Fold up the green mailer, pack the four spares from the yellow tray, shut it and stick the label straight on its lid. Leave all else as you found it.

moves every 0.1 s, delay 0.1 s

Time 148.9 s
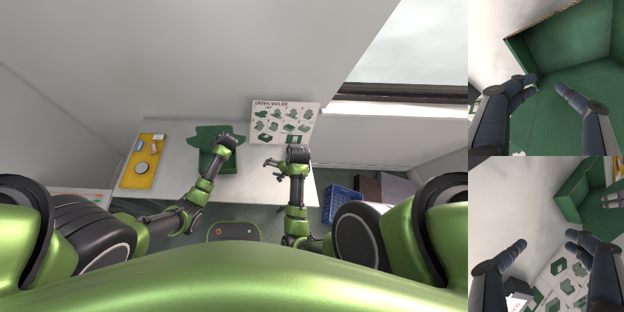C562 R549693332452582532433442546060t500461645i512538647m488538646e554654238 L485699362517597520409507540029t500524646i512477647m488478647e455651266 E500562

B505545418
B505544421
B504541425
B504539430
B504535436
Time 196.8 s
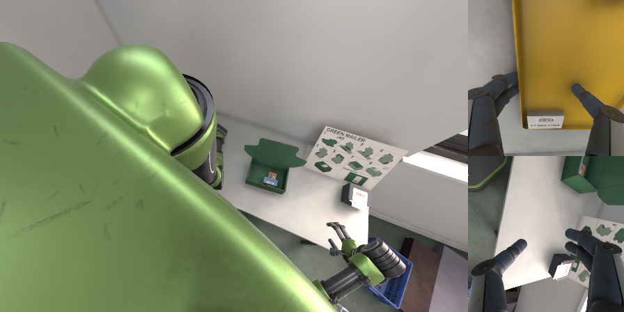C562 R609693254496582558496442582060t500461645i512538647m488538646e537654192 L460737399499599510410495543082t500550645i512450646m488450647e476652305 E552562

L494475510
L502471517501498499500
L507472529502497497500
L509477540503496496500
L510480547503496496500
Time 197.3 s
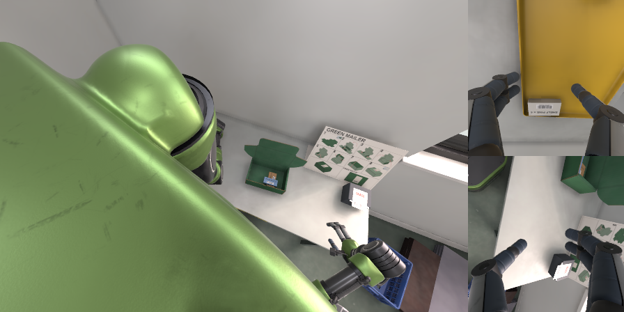C562 R609693254496582558496442582060t500461645i512538647m488538646e537654192 L458730405499599510408495538082t500550645i512451646m488451647e475650310 E552562

L511483550503496496500
L510483548503496496500
L508487535502497497500
hold
hold
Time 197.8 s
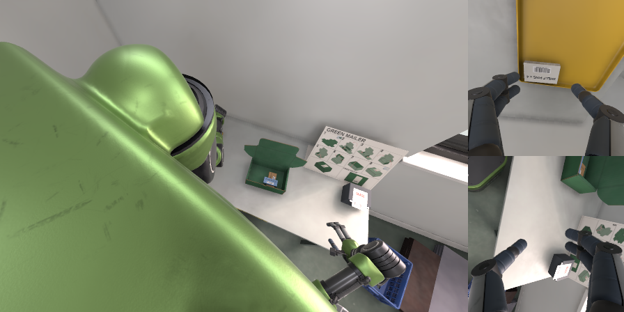C562 R609693253496582557496442582060t500461645i512538647m488538646e537654192 L462723423504599514406499533082t500550645i512451646m488451647e476643326 E552562

L500497501
hold
hold
L500516494496499501500t500502500i500499500m500499500
L501532489492498502500
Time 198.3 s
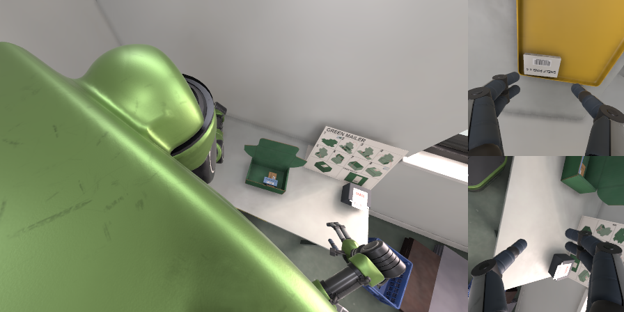C562 R609693254496582558496442582060t500461645i512538647m488538646e537654192 L462723426505599514405500533082t500550645i512451646m488451647e476642329 E552562

L502537488492498502500t500501500
L501530492
L499518496
L496508499
L492503501
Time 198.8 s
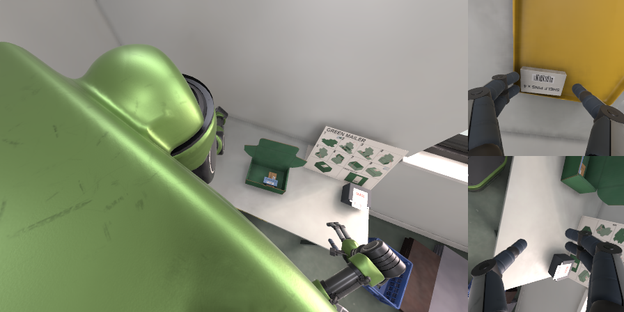C562 R609693253496582557496442582060t500461645i512538647m488538646e537654192 L463734422502600507405500531084t500551645i512450646m488450647e476637337 E552562

L488500502
L489499502
hold
hold
L499499499
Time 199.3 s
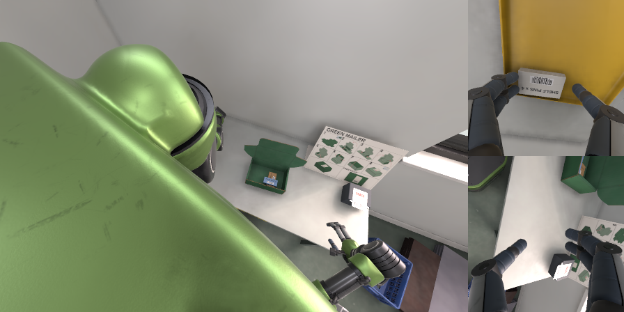C562 R609693254496582558496442582060t500461645i512538647m488538646e537654192 L459735424503600507405500531084t500551645i512450646m488450646e475635340 E552562

Lm500501500
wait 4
L500499498i500501500
Li500501500
Li500501501
hold
Li500502501
hold
Lm500501501
L501499498502502500500t500499500m500501500
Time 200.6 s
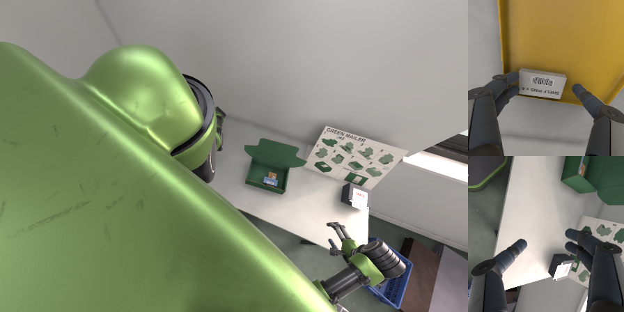C562 R609693254496582558496442582060t500461645i512538647m488538646e537654192 L459735423503600507405500531084t500551645i512450647m488450646e475635339 E552562

L503499495507505498500i500502499
L504501494508507497500
L503505494507505498500i500501499
L501506496504503499500i500499500
L501505498
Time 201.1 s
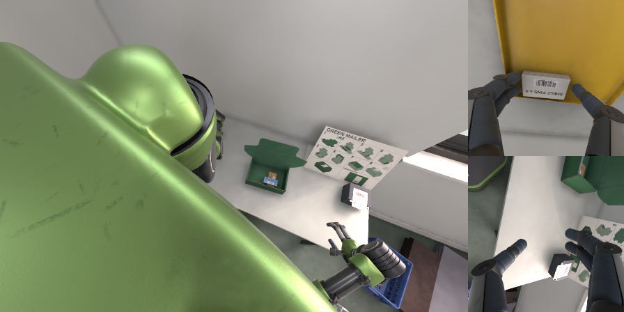C562 R609693254496582558496442582060t500461645i512538647m488538646e537654192 L460736423505599513407500536081t500550645i512452646m488451646e475640332 E552562

hold
hold
hold
hold
L501500498t500494500i500505500m500505500
L503500498
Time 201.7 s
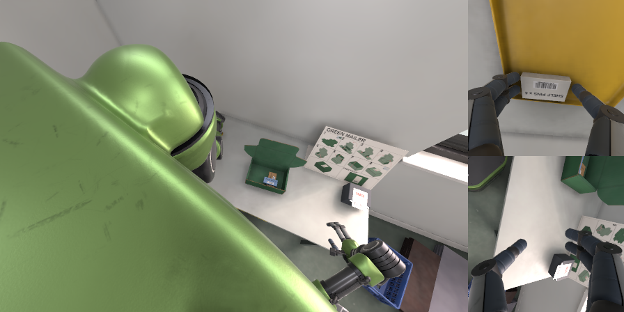C562 R609693254496582558496442582060t500461645i512538647m488538646e537654192 L460737423506599514407500537082t500550645i512451646m488451646e475640332 E552562

Li500505500m500505500
Lt500495500i500506500m500505500
L501499499t500499500i500506500m500501500
hold
L500499498t500498500i500502500m500502500
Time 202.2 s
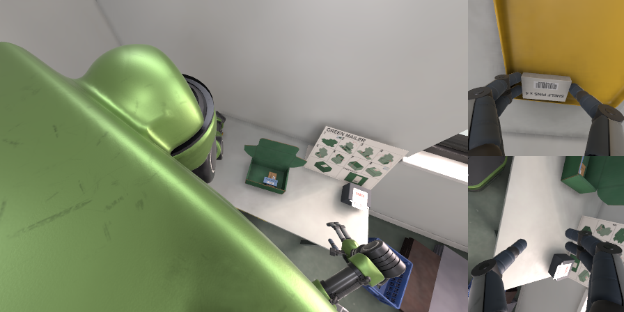C562 R609693254496582558496442582060t500461645i512538647m488538646e537654192 L461737422506599514407500537073t500545645i512456646m488455646e475641332 E552562

L499496498t500493500i500503500m500504500
L500482496t500490500i500506501m500507500
L501467491t500489499i500507500m500508500
L504460474i500508500
L507462455
L509468439m500509499
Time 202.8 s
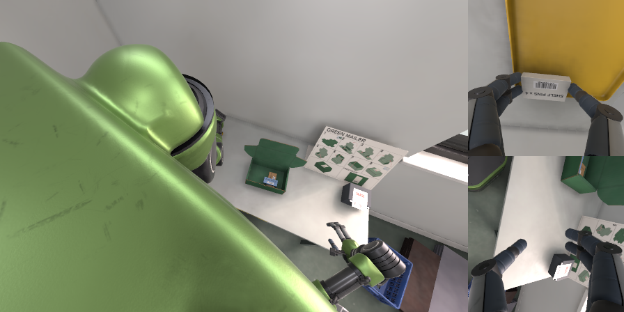C562 R609693253496582557496442582060t500461645i512538647m488538646e537654192 L462730420505599514407500537070t500543645i512456647m488456647e475645324 E552562

L510471432500499499500
L511474429
L511475428
L512476428500499500500
L513477429
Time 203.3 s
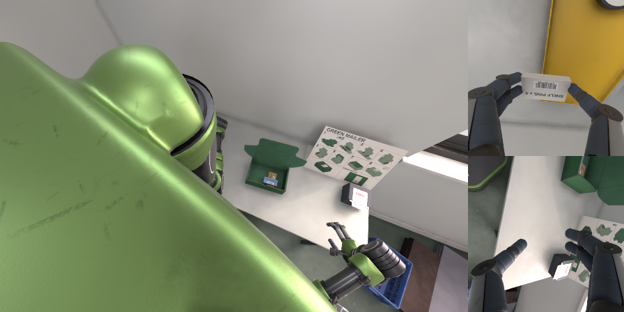C562 R609693254496582558496442582060t500461645i512538647m488538646e537654192 L466719396506599515407500536070t500543645i512456647m488456646e476653296 E552562

L519478431
L525480433500500499500
L536483439
L545486445500500498500
L554490454500500498500
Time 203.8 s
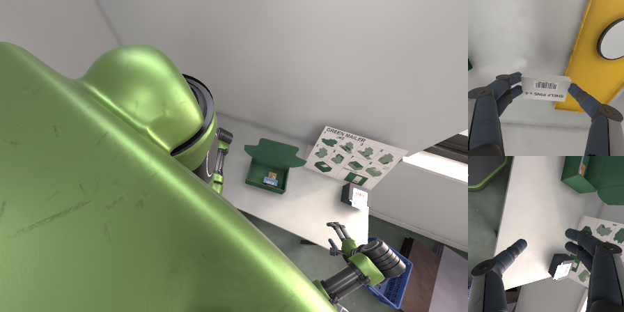C562 R609693254496582558496442582060t500461645i512538647m488538646e537654192 L474710370506599515406500535070t500543645i512456647m488456646e473653270 E552562

L560494462500500497500
L566498470
L569500475500501497500
L571501478500501497500
L572502479500501497500
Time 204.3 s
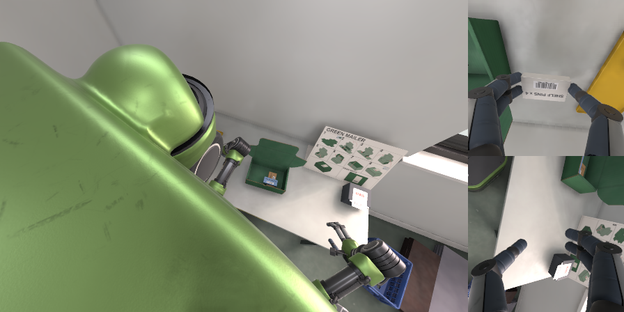C562 R609693254496582558496442582060t500461645i512538647m488538646e537654193 L497708355508598516406502535070t500543645i512456647m488456646e465652266 E552562

L572502480500501496500
L573502480
L573502479500501496500
L573501479
L573501479500501497500
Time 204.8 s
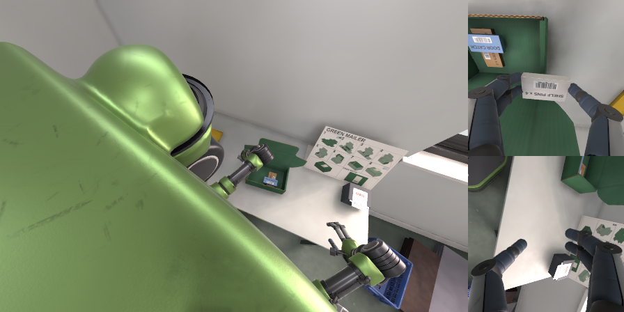C562 R609693254496582558496442582060t500461645i512538647m488538646e537654192 L525709348511598517407505536070t500543645i512456647m488456646e468654277 E552562

L572502479500501497500
L572504478500502496500
L567505478501502496500
L549504483
L528502489500501498500
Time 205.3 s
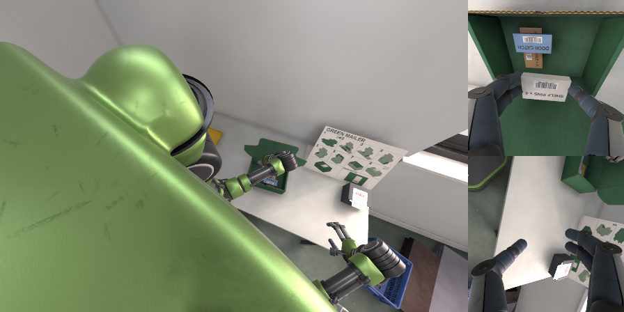C562 R608693254496582558496442582060t500461645i512538647m488538646e537654192 L553710340515597517408508538070t500543645i512456647m488456646e482654286 E552562

hold
hold
hold
hold
hold
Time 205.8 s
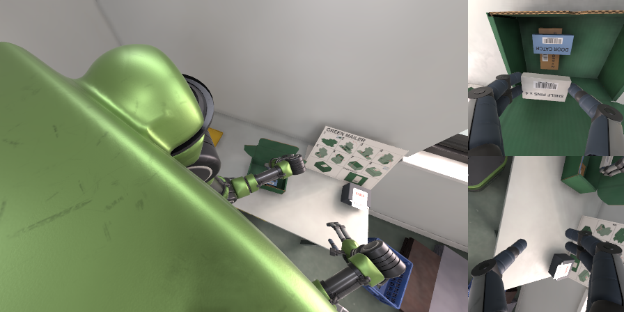C562 R608693254496582558496442582060t500461645i512538647m488538646e537654192 L560711337517597517408509538070t500543645i512456647m488456646e487654288 E552562

L499499500
L499499501
L498499501
hold
hold
hold
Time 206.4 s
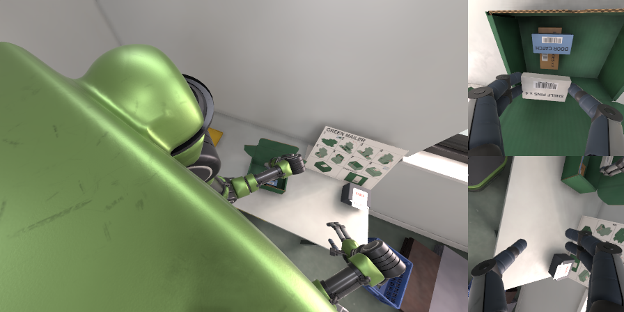C562 R608693254496582558496442582060t500461645i512538647m488538646e537654192 L560711338517597517408509539070t500543645i512456647m488456646e487654288 E552562

hold
L500518500499496504500
L501537500497493508500
L501552500497492510500
L501555500497493509500
L500548499
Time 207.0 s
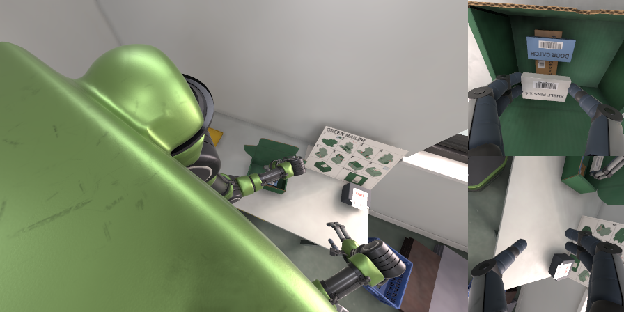C562 R608693254496582558496442582060t500461645i512538647m488538646e537654192 L560722338509598516405503533070t500543645i512456647m488456646e492653290 E552562

L499537499
L498522499
hold
L499503499
hold
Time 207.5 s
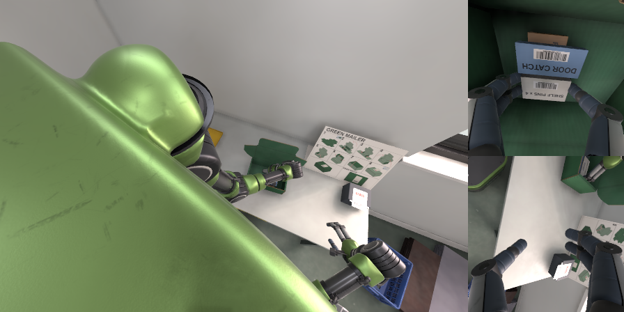C562 R608693254496582558496442582060t500461645i512538647m488538646e537654192 L560734338505599515405500530070t500543645i512456647m488456646e498651293 E552562

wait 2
Lt500495500i500504500m500504500
L499499500t500499500i500499500m500499500
Lt500501500i500498500m500498500
Lt500503500i500497500m500497500
Lt500504500i500496500m500496500
L499497500t500506500i500496500m500496500
L499490500t500504500i500498500m500498500
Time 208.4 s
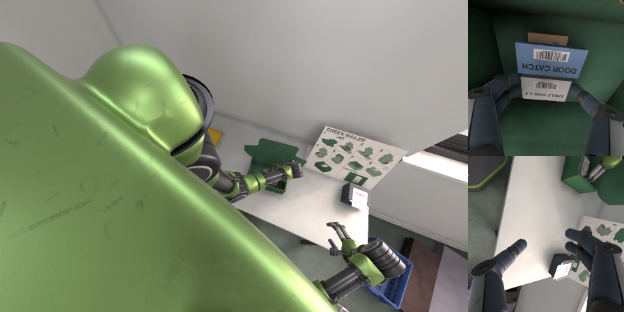C562 R608693254496582558496442582060t500461645i512538647m488538646e537654192 L560734338505599515405500530077t500547645i512453646m488453646e498651293 E552562

L499483499i500499500
L499484499
L499489499
hold
hold
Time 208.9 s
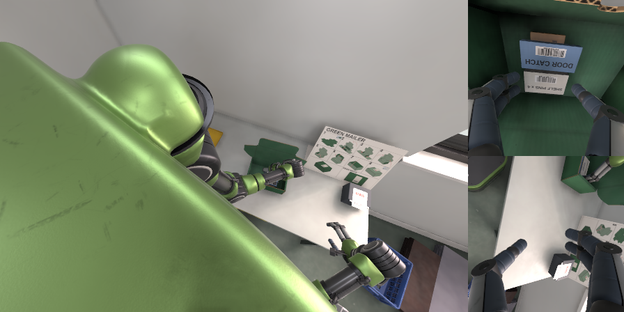C562 R608693254496582558496442582060t500461645i512538647m488538646e537654192 L560729338505599515405500530082t500550645i512451646m488451646e497651292 E552562

hold
hold
L499476500503505498500t500508500i500492500m500492500
L495455500505509497500t500512500i500488500m500488500
L479448504505509497500
L459456510504507498500t500506500
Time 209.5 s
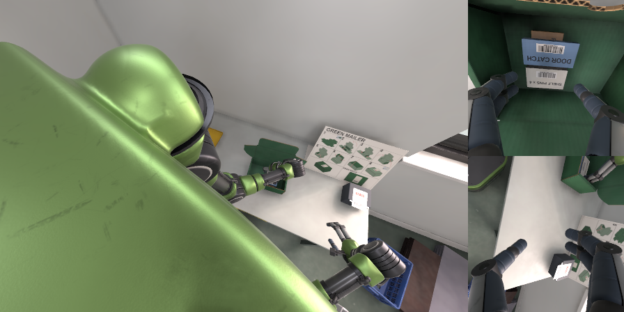C562 R608693254496582558496442582060t500461645i512538647m488538646e537654192 L560724338507598516406501533094t500556645i512445647m488445647e494652291 E552562

L441470515502503499500
L431481519500500500500
L426487520499498501500
L425489520499498502500
L424490519499498502500
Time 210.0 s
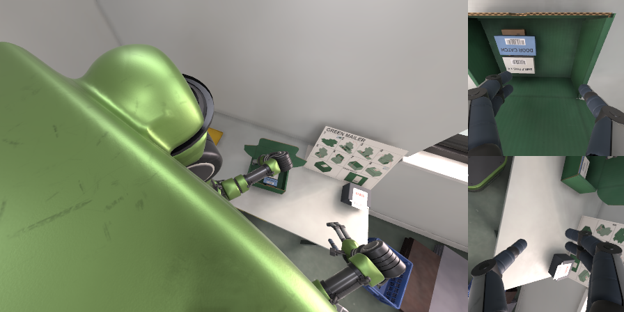C562 R609693254496582558496442582060t500461645i512538647m488538646e537654192 L540711343510598518408502538105t500562645i512440647m488440646e476654284 E552562

L424490519499498502500
L424490519498498502500
L424490519499498502500
L424490519499497502500
L424491519499497502500
